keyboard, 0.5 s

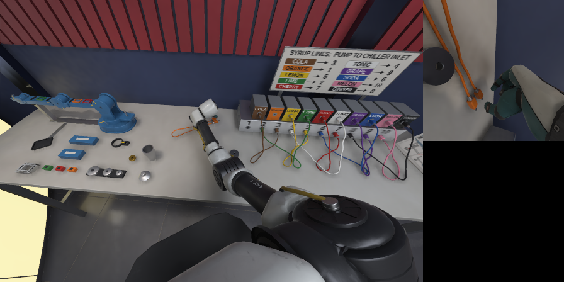R 20 554 676, 51 76 40, -62 0 78, 15, tips 14 26 124, 15 69 125, 6 44 74, -10 40 66, -21 39 60. Base. Head -25 48. Camera 600, 1 76 64, 100 -1 0

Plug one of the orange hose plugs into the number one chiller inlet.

> a1 f16 w4 e1 x11 thumb 1 10 -2 index 1 -9 -2 middle 0 0 -1
